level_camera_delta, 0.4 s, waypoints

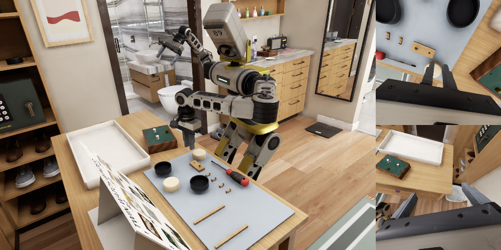R -159 252 1460, -63 68 -38, -72 -33 61, 110. L -35 499 849, 0 100 0, -68 0 73, 21. Base. Camera 1408, -4 43 90, 100 8 0

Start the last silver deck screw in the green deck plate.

R500500500 L528500450500412500503 B500500500
